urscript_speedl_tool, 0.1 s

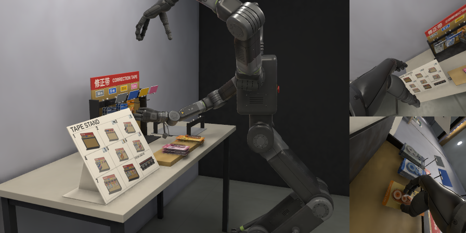R -234 390 1998, -91 -4 40, -38 -23 -89, 30, tips 14 19 124, 24 64 125, 6 64 125, -10 43 56, -22 42 51. L -74 -25 1453, 0 100 0, 97 0 -26, 96, tips 15 12 123, 21 -106 124, 4 -106 125, -13 -107 122, -28 -104 102. Base. Camera 542, 0 19 98, 100 1 0

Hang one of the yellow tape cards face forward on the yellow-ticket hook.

speedl(in_tool([0.009, -0.003, 0.000, 0.00, 0.00, 0.00]), a=5) # right
rq_move(215) # right
set_thumb([0.001, -0.067, 0.029]) # right
set_index([0.006, 0.039, 0.019]) # right
set_middle([0.009, 0.029, 0.018]) # right
set_ring([0.000, 0.000, 0.000]) # right
set_little([0.000, 0.000, 0.000]) # right
speedl(in_tool([0.000, 0.000, 0.000, 0.00, 0.00, 0.00]), a=5) # left
rq_move(0) # left
set_thumb([0.000, 0.000, 0.000]) # left
set_index([0.000, 0.000, 0.000]) # left
set_middle([0.000, 0.000, 0.000]) # left
set_ring([0.000, 0.000, 0.000]) # left
set_little([0.000, 0.000, 0.000]) # left
set_base([0.000, 0.000, 0.00])
